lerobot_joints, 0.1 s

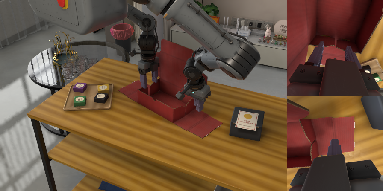R joints 31 45 -76 98 -45 -49 113, 375 -212 86, 23 -1 -97, 3 -100 2, 0. L joints 56 20 -102 79 -59 -26 52, 395 93 81, 1 0 -100, -100 5 -1, 60. Torso joints 646. Base. Camera -628 -902 933, 59 60 -54, 69 -72 -4
{"right_j1.pos": 31.1, "right_j2.pos": 45.2, "right_j3.pos": -75.6, "right_j4.pos": 98.4, "right_j5.pos": -44.7, "right_j6.pos": -49.1, "right_j7.pos": 113.3, "right_grip.pos": 0, "left_j1.pos": 56.5, "left_j2.pos": 19.9, "left_j3.pos": -102.2, "left_j4.pos": 78.8, "left_j5.pos": -59.4, "left_j6.pos": -26.3, "left_j7.pos": 52.5, "left_grip.pos": 64, "t1.pos": 645.9, "forward.pos": 0.0, "left.pos": 0.0, "turn_left.pos": 0.0}

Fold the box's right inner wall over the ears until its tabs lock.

{"right_j1.pos": 32.9, "right_j2.pos": 46.7, "right_j3.pos": -75.6, "right_j4.pos": 91.5, "right_j5.pos": -48.5, "right_j6.pos": -39.6, "right_j7.pos": 110.2, "right_grip.pos": 1, "left_j1.pos": 55.7, "left_j2.pos": 19.2, "left_j3.pos": -102.7, "left_j4.pos": 76.9, "left_j5.pos": -58.3, "left_j6.pos": -25.7, "left_j7.pos": 51.2, "left_grip.pos": 66, "t1.pos": 645.0, "forward.pos": 0.0, "left.pos": 0.0, "turn_left.pos": 0.0}
